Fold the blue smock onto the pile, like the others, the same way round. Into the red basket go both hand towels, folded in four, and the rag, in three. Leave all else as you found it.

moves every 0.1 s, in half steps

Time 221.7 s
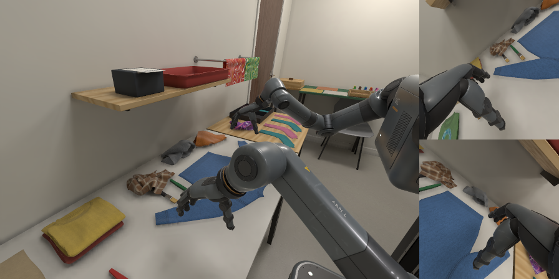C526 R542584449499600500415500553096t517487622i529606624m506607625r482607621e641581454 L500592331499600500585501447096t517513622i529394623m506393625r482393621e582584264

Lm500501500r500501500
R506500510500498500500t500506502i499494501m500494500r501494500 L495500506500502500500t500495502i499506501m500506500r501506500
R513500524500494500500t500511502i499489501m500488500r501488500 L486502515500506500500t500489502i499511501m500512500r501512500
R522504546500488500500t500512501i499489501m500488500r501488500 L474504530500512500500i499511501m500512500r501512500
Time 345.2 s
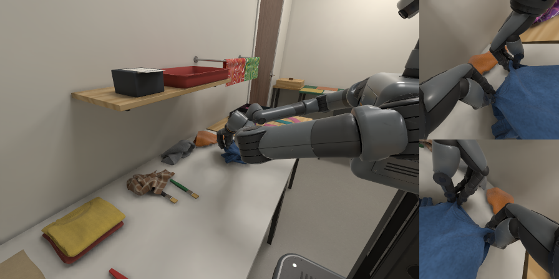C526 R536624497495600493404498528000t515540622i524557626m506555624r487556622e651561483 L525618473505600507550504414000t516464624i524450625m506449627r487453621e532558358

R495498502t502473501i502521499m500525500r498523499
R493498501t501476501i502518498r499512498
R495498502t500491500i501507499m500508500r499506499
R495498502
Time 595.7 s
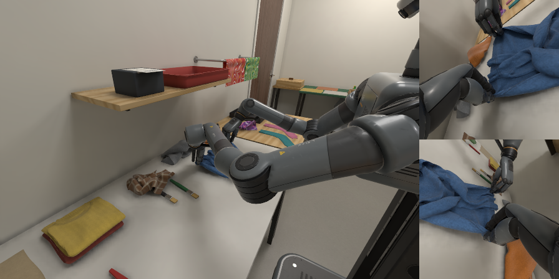C526 R529617479493600505417497444000t516542624i524554624m506553627r487547621e630589457 L489621438491599506489505401000t515459624i524446626m506448625r487452621e525564330

R484514510 L487504509
R485518508 L488504507
R487520503 L490508506
R490522497 L491512505
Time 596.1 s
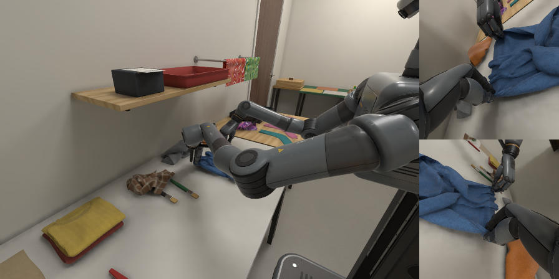C526 R526621481493600505417497444000t516542624i524554624m506553627r487547621e627588458 L486623439491599506489505401000t515459624i524446626m506448625r487452621e525564334

R492524494 L492514503
R493522492 L496514503
R495518493 L499512502
R496512494 L500508500
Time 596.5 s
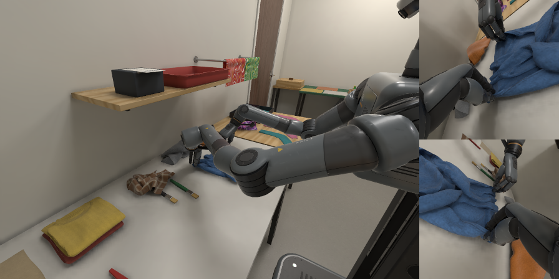C526 R524625479492600505417497444000t516542624i524554624m506553627r487547621e626588456 L486625440491599506489504401000t515459624i524446626m506448625r487452621e526565336

R497508496
L501502498
hold
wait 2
Rt507541475i498479489
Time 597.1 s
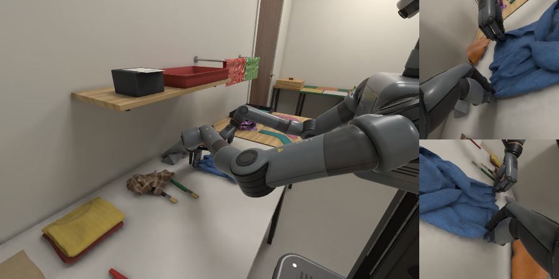C526 R524626479492600505417497444000t516542624i524554624m506553627r487547621e626589456 L486626440491599506489505401000t515459624i524446626m506448625r487452621e526565336

Rt505528485i499487494m500491494r499506501
Rt502502496i500504499m500508498r499513501
Rt501482500i502517501m500517499r498522500
Rt501478500i502519501m500515499
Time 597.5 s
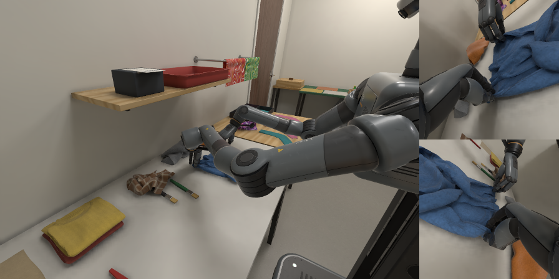C526 R524626479492600505417497444012t517535623i525564624m506564625r486564622e626589456 L486626440491599506489505401000t515459624i524446626m506448625r487452621e526565336

Rt500478501i501515501m500514499
Rt500491500i500505500m500506499r499506499
Rm500503500
Ri500499500r500502500
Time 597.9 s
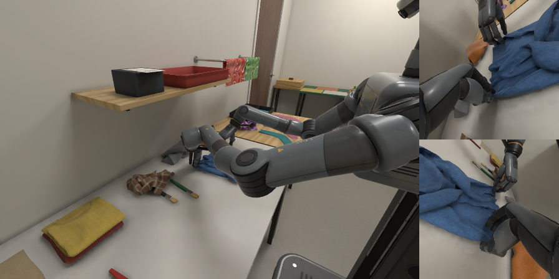C526 R524626479492600505417497444035t517521623i526572625m506572624r485573621e626589456 L486626440491599506489505401000t515459624i524446626m506448625r487452621e526565336

Rt500501500
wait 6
R502488501
R501476503
R500464509500502500500
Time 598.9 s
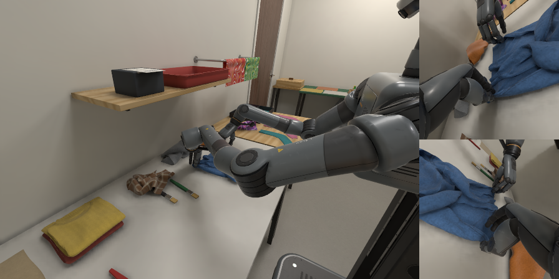C526 R524623479492600505417497444035t517521623i526572625m506572624r485573621e626588456 L486626440491599506489505401000t515459624i524446626m506448625r487452621e526565336

R500458518
R499460529499504502500
R499472538501504503500
R498484537501504503500
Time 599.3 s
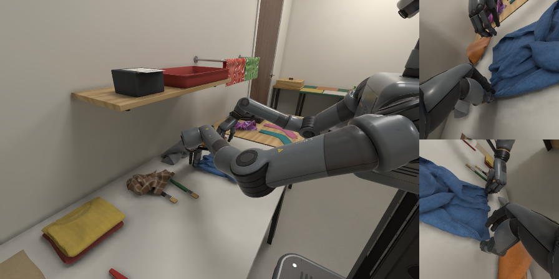C526 R524616485491599505416496446035t517521623i526572625m506572624r485573621e625585459 L486626440491599506489505401000t515459624i524446626m506448625r487452621e526565336

R497490530
hold
R500498504
hold
hold
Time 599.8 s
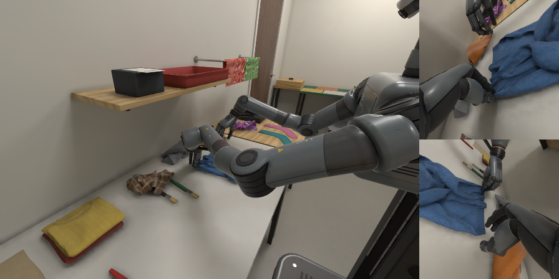C526 R523614489491599505415495447035t517521623i526572625m506572624r485573621e624584461 L486626440491599506489505401000t515459624i524446626m506448625r487452621e526565336

R492504498
R486512497
R480520495
R478526496
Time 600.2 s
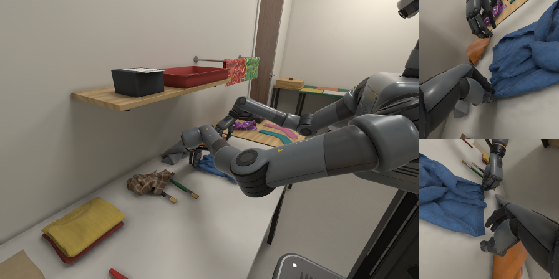C526 R521617488491599505415495447035t517521623i526572625m506572624r485573621e621583460 L486626440491599506489505401000t515459624i524446626m506448625r487452621e526565336

R478530496
R483534494
R487536494
R492534494
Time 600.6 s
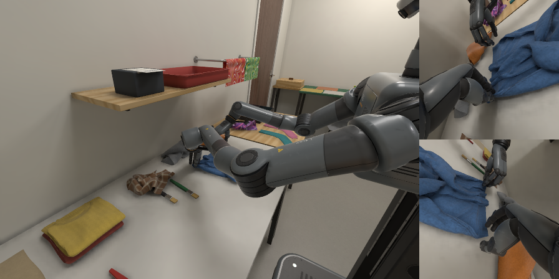C526 R517624487491599505415495447035t517521623i526572625m506572624r485573621e618582459 L486626440491599506489505401000t515459624i524446626m506448625r487452621e526565336

R496530496
R499522497
R500510500
hold
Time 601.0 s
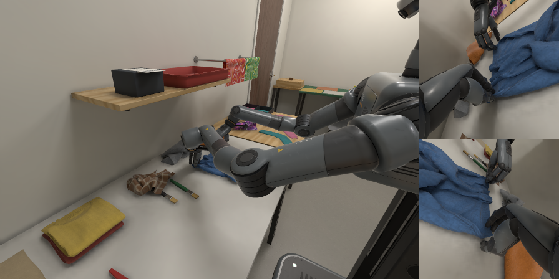C526 R516629487491599505415495447035t517521623i526572625m506572624r485573621e617583458 L486626440491599506489505401000t515459624i524446626m506448625r487452621e526565336

R500500500
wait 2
R500502500
hold
R500504500
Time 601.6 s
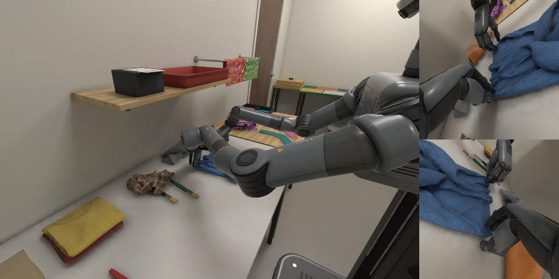C526 R516629487491599506415495447035t517521623i526572625m506572624r485573621e617583458 L486626440491599506489505401000t515459624i524446626m506448625r487452621e526565336

R500504500
R500504500
R500504500
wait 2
Rt500504500i500495500m500495500r500495500
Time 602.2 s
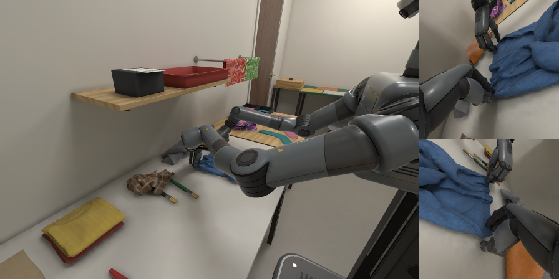C526 R516630487491599506415495447034t517521623i526572625m506572624r485573621e617583458 L486626440491599506489505401000t515459624i524446626m506448625r487452621e526565336

hold
Rm500495500r500494500
Rt500503500i500495500m500495500r500494500
Rt500503500i500495500m500495500r500494500
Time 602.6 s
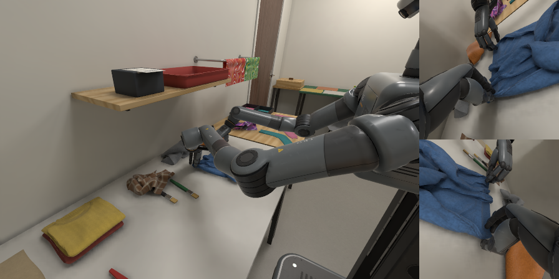C526 R516630487491599505415495447025t517525623i525567625m506566625r486566621e617583458 L486626440491599506489505401000t515459624i524446626m506448625r487452621e526565336

Ri500495500m500495500r501494500
R502506501t500503500i500495500m500495500r501494500
Rt500503500i500495500m500495500r501494500
Rt500504500i499495500m500495500r501494500
